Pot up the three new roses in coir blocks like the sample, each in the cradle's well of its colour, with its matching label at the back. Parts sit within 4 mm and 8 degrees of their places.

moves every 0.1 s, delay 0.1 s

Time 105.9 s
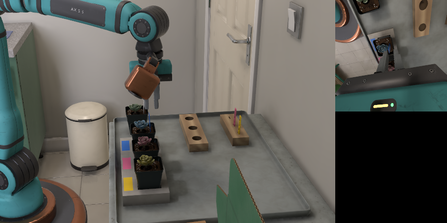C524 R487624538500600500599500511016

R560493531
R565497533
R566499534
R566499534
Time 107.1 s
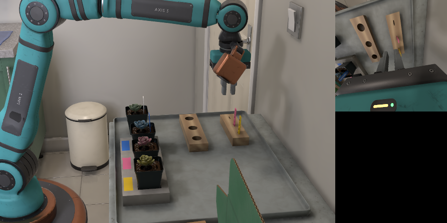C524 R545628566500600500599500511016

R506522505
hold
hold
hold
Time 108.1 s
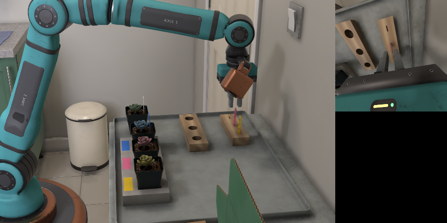C524 R549638569500600500599500511016

R499506501
R499506501
R499506501
R499506501
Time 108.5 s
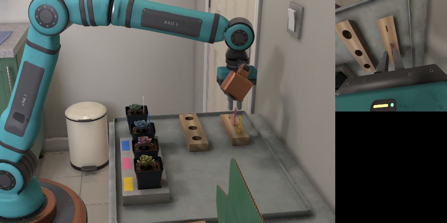C524 R549640569500600500600500510016

R499507501
R499506500
hold
hold
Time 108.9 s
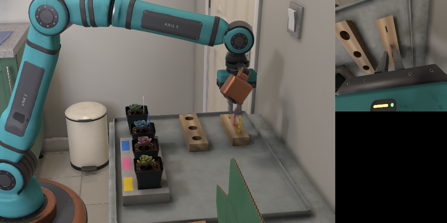C524 R549643569500600500600500510016

hold
R499498501500500500484
hold
hold
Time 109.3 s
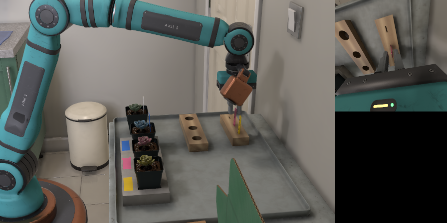C524 R549643569500600500600500510015

hold
hold
hold
R499487501
R498475500500500499500
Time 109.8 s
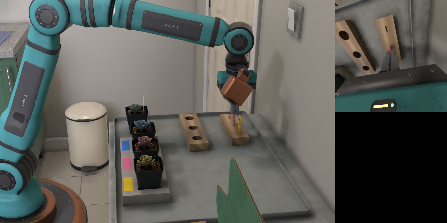C524 R549643569500600500599500510001

R495457497
R489446492
R480443483
R471447475
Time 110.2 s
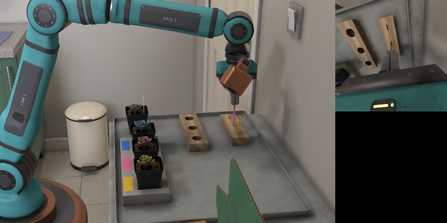C524 R548633568501600500600500510001

R462457466
R455465460500499500500
R451476457
R449483454
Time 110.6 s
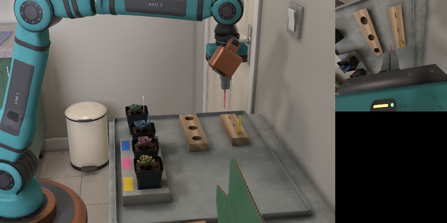C524 R538618558501600500599499510001

R448490454
R447494453
R447496453
R447498453
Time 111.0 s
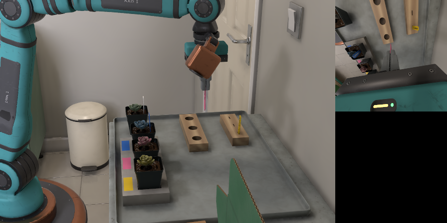C524 R522614543501600500599499511001

R447500453500499500500
R447501453
R447504453
R449506455
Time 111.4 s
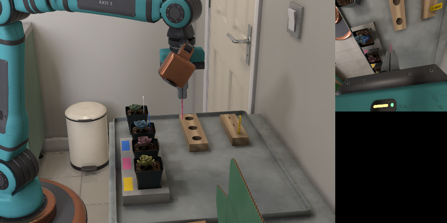C524 R505615528501600501599499511001

R456512462
R466517471
R479522483
R489523492
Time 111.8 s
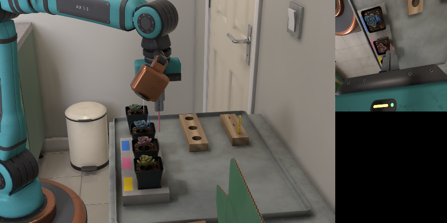C524 R491618515501600501599499512001

R495517498
R498509500
hold
hold
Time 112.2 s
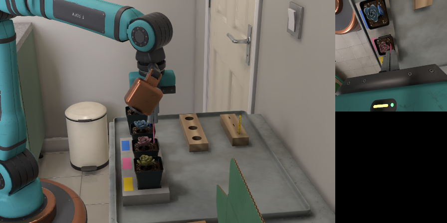C524 R488624513501600501599499512001

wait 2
R499500500
R499502500499499501500
R499504500
R499506501
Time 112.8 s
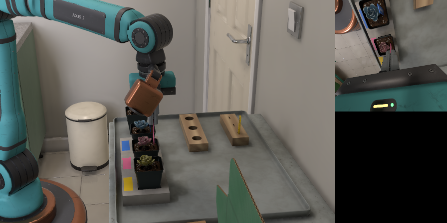C524 R488625513500600500599500512001

R499506501500500500500
R499506501
R499506501
R499506501
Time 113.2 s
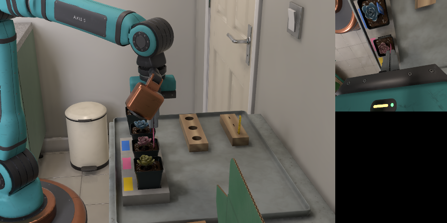C524 R488627513500600500599500512001

R499506501
R499506501
R499507500
R499507500
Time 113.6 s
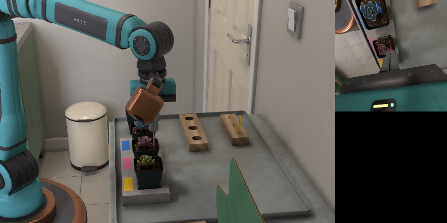C524 R488630513500600500599500512001

R499507500
R499505501
R499503501
hold
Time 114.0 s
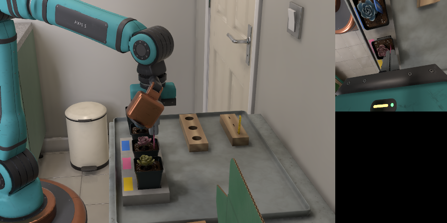C524 R488632512500600500599500512001

hold
hold
R499498501500500500515
hold
hold
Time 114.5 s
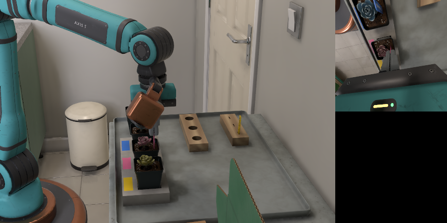C524 R488633513500600500599500512001

hold
hold
hold
hold
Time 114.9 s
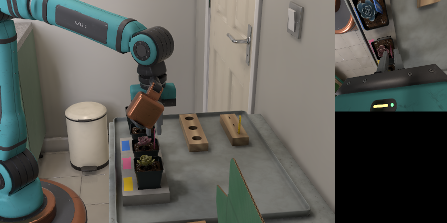C524 R488633513500600500599500512016

R499488501
R500475501
R505461505
R512454510
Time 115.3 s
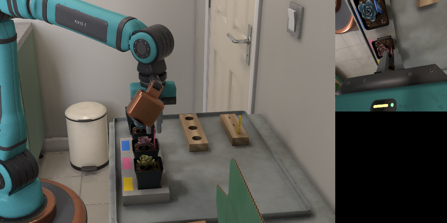C524 R488630513500600500599500512016

R527459520
R540469529
R551483536
R556491540
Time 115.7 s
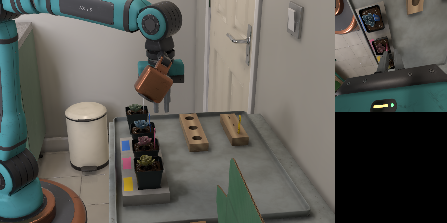C524 R495617517500600500599500512016

R558496541500501499500
R558498542
R558500542
R558502542
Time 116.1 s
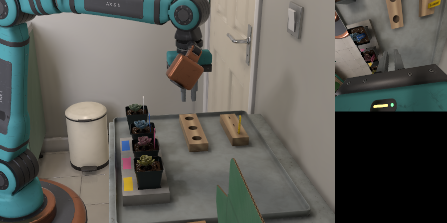C524 R514615530500600499599500512016

R558506541
R557510540
R554518539
R551526537
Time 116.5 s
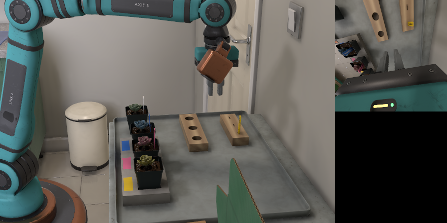C524 R533617542500600499599500511016

R542537531501501500500
R533544524
R520543516
R511535509
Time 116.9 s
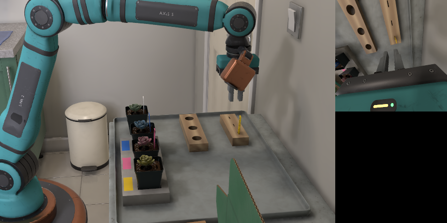C524 R548628553499600500599501511016

R504521505500500499500
R501510502
hold
hold
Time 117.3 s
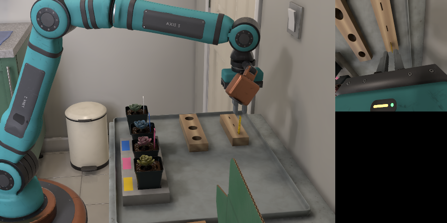C524 R551637555500600500599500511016

hold
R499500501
R498502501
R498505501
R498506501
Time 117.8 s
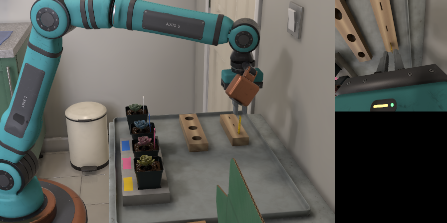C524 R551638555500600500599500511016

R499507501
R499506501
R499506501
R499506501
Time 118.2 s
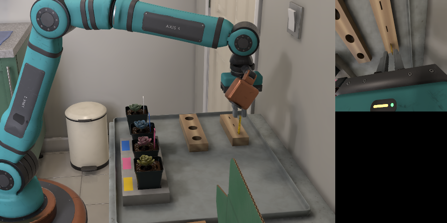C524 R551640555500600500599500511016

R499506501
R499506501
R499504500
hold
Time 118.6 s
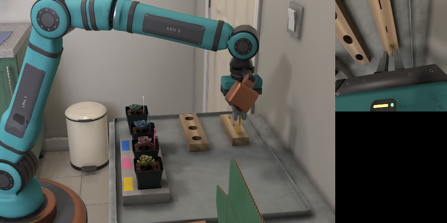C524 R551643555500600500599500511016

hold
R499499501500500500484
hold
hold
